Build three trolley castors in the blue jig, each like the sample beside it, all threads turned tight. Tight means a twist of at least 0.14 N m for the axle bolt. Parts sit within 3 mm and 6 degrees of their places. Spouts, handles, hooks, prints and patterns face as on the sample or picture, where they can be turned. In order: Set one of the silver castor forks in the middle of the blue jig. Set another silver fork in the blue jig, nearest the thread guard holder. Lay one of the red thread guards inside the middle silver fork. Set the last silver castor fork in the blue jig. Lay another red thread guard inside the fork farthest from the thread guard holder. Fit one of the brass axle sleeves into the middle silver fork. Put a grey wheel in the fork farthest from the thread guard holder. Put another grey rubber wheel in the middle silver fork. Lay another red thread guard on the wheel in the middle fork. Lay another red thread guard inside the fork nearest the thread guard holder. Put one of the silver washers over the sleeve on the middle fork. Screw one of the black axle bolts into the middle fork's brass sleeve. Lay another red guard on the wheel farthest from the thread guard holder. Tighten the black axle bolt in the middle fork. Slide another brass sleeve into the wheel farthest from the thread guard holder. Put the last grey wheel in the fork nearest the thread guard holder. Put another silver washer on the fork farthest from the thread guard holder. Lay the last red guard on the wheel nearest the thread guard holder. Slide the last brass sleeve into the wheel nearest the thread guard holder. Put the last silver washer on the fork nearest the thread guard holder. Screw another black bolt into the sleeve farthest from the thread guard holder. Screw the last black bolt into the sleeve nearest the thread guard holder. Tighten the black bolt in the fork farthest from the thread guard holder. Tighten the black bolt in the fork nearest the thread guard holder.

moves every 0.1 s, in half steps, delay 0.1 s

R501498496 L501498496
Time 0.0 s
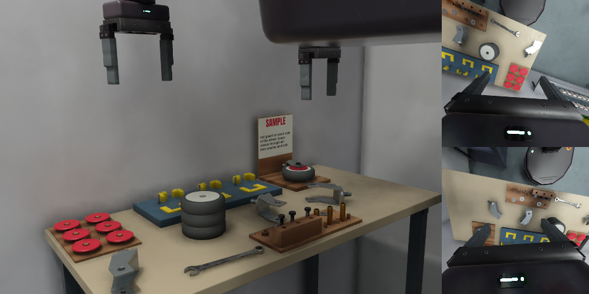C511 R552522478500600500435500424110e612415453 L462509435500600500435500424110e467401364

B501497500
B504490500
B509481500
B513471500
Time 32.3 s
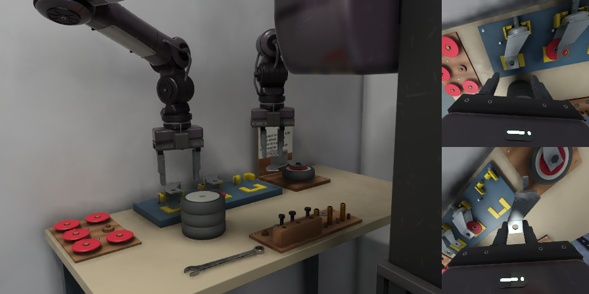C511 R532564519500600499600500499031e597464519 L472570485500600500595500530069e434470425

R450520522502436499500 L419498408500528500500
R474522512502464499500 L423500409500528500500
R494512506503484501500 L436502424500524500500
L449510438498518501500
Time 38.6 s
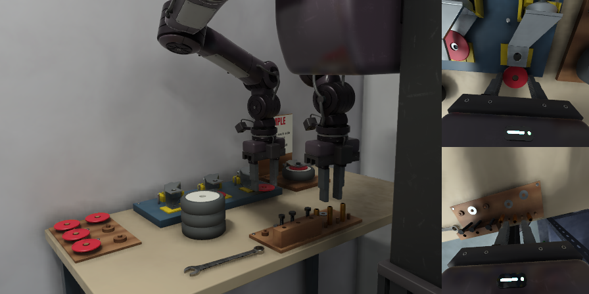C511 R556576462500600500591501542026e595477517 L526584514500600500582500557055e480483465

R496500495 L497498497
L494498495
hold
hold
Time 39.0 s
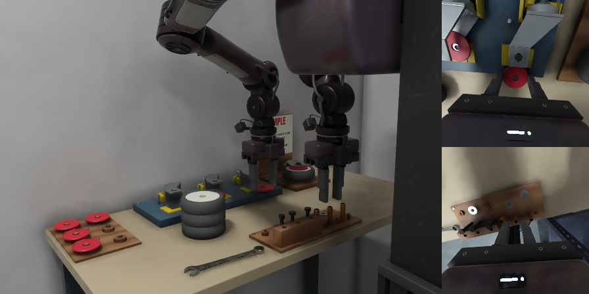C511 R555576462500600500591501542026e594477517 L525584513500600500582500557055e479483465

hold
L501502497497500499500
L501506497
L497506503498500501500
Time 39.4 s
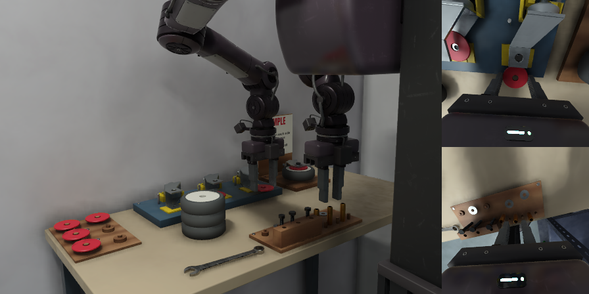C511 R555576462500600500591501542026e594477517 L525585514500600499582500557055e480483465

L492502509
L485500519
R501502497 L479500527
R499512498 L477498532
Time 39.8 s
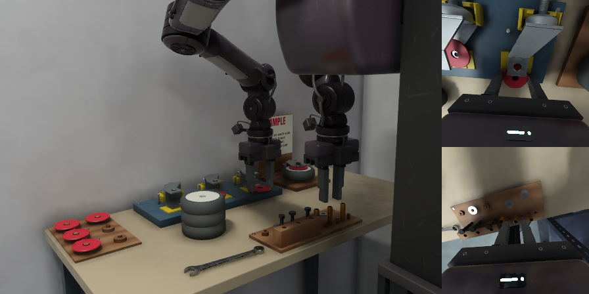C511 R555576462499600500591501542026e594477517 L523586517500600498582501557055e482483466

R499522498 L477498532
R501524497 L480500523
R501518497502500499474 L489502512500500500510
R499508498 L495500504500500500508
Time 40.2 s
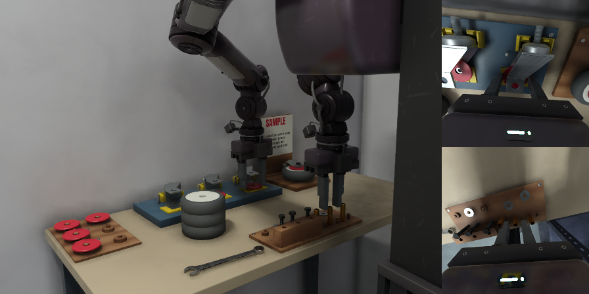C511 R555581462500600500591500541026e594480517 L518586524500600498582501557055e486483467

R499502496500500500500 L497500499
hold
hold
hold
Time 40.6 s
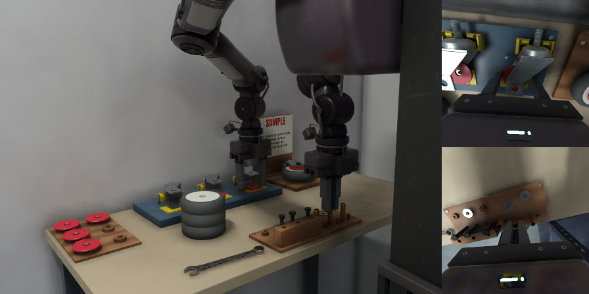C511 R555582462500600500591500542011e594480516 L518586524500600498582501557063e487483467

L499496496
L499482496
L498462494
L494436487
L488420474502500499540
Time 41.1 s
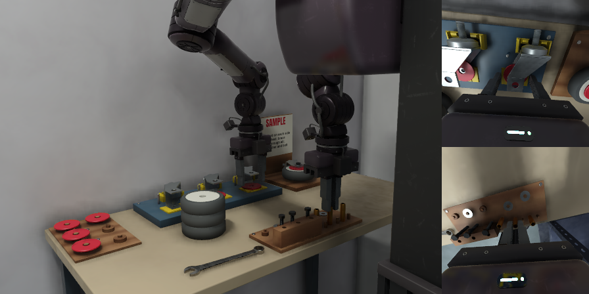C511 R555582462500600500591500542010e594480516 L518582524500600498582501557063e484481467

L474422450502500499540e425456482
L462438426500500500540e415450468
L451464404500500500540e410460455
L444488390498500501540e411476442
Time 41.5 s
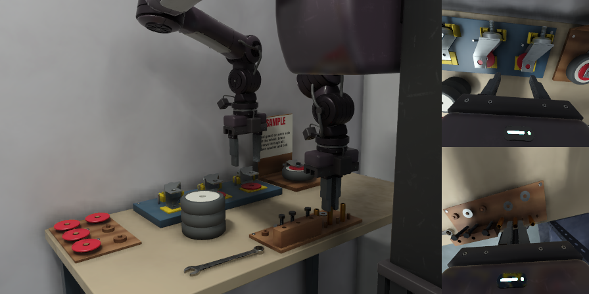C511 R555582462500600500591500542010e594480516 L514568517500600500582500557063e467471462

L443498386497500499532
L443500386499500498500
L441500386
L444502388
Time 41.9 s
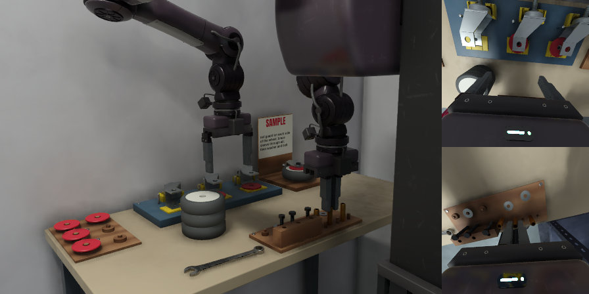C511 R555582462500600500591500541010e594481516 L500565490500600500582500557108e447467447

L451504396
L457508409
L472512438e474496445
L485514465501500502500
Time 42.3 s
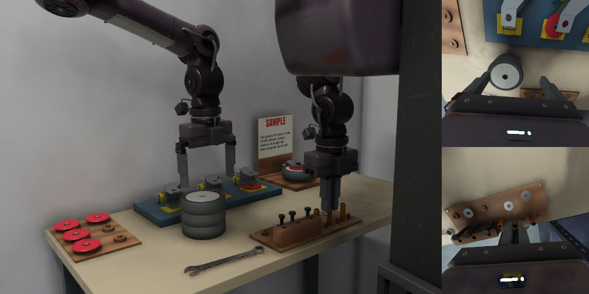C511 R555582462500600500591500542010e594481516 L489566470501600500582499557110e435467426

L493510485
hold
hold
hold
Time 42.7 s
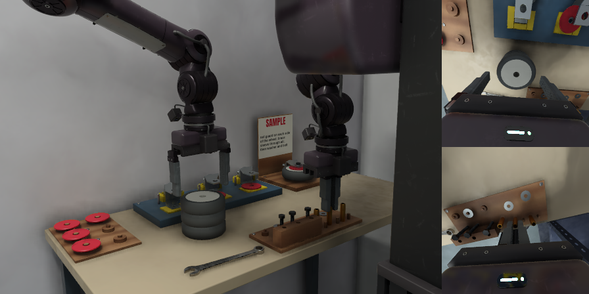C511 R555582462500600500591500542010e594480516 L486568463500600500582500557110e433467422

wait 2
L504498499
R504500499
L504498501
hold
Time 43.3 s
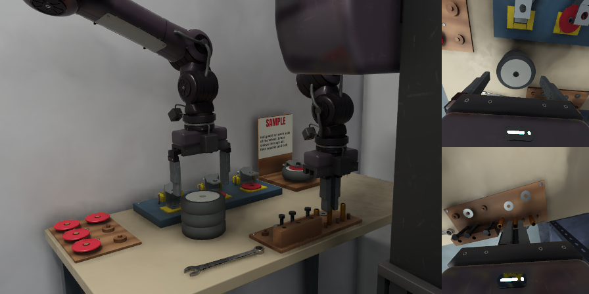C511 R555582462500600500591500542010e594480516 L486568463500600500582500557110e433467422

hold
hold
L502510499
L502522499
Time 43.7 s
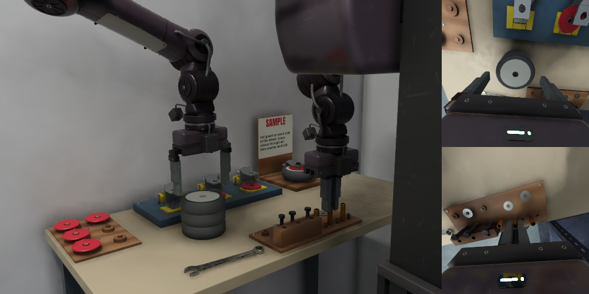C511 R555582462500600500591500542010e594480516 L486568463500600500582500557110e433467423

L502530499
L502534499
L501526497
L504514499500500500480
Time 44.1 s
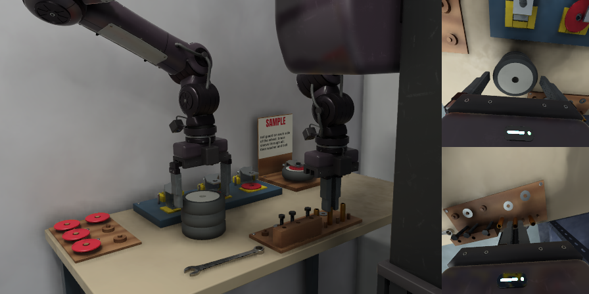C511 R555582462500600500591500542010e594480516 L486575463500600500582500557110e434471424

L504506499
L502502499
hold
hold
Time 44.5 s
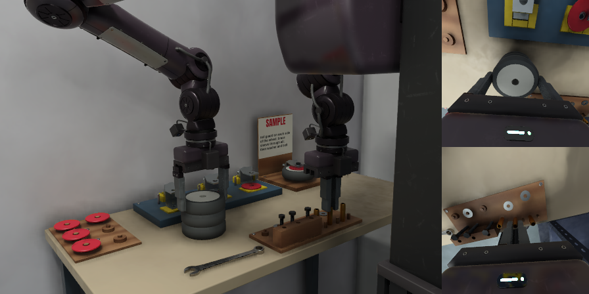C511 R555582462500600500591500542010e594480516 L486577463500600500582500557096e434472424

hold
L502496499500500500493
L505486503500500500504
L513476508
L536478527
L559484548
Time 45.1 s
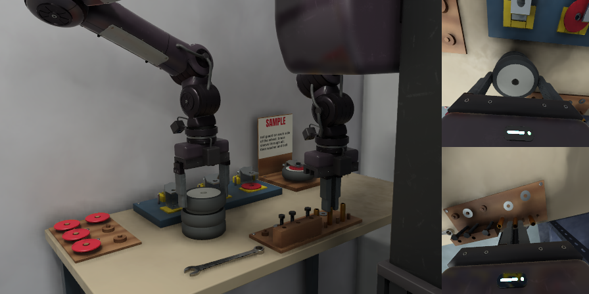C511 R555582462500600500591500542010e594480516 L487574464500600500582500557096e435471425

L580488567e555506594
L592492578e569508600
L595496581e580510594
L594500579
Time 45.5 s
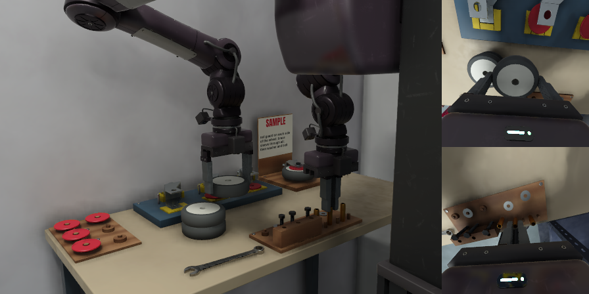C511 R555582462500600500591500541010e594480516 L503572478500600500582500557096e446472444

L591506583
L583514585
L563526581
L542538573
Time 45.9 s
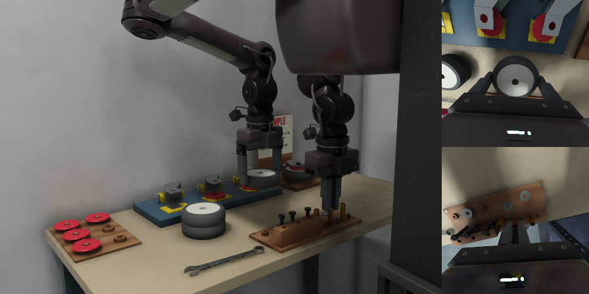C511 R555582462500600500591500541010e594480516 L523574497500600499582501557096e467476461

L518538551
L498528528
L492514509
hold
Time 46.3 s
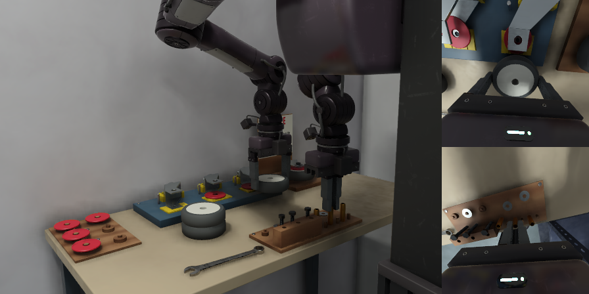C511 R556582462500600500591500542010e594480516 L529581509500600499582501557096e479480466

hold
hold
hold
hold
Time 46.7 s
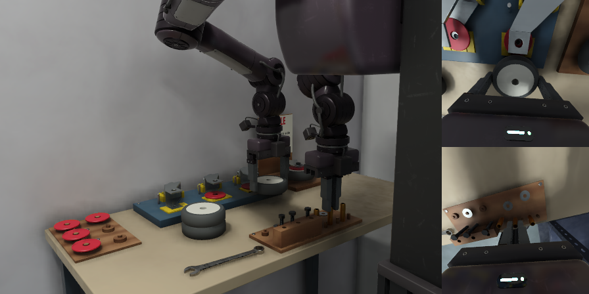C511 R555582462500600500591500542010e594480516 L528582510500600500582500557096e479481466

L497498497
L495498497
hold
hold
hold
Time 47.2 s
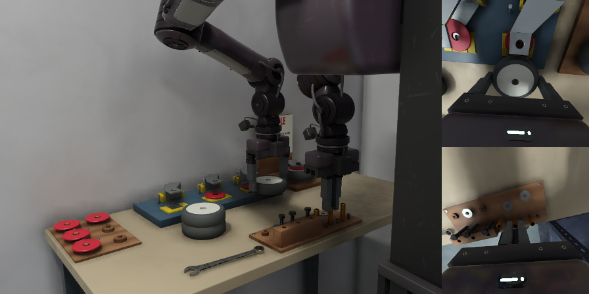C511 R555582462500600500591500542010e594480516 L528582510500600500582500557096e479481465

L497500503
L492502509
L486502517
L482498524
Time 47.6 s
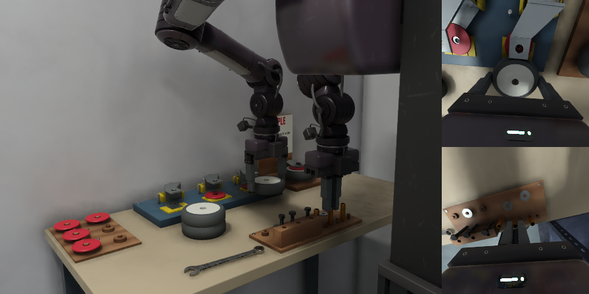C511 R555582462500600500591500541010e594480516 L527583511500600500582500557096e479481466

L477496532
L472498538
L472498536
L476498531
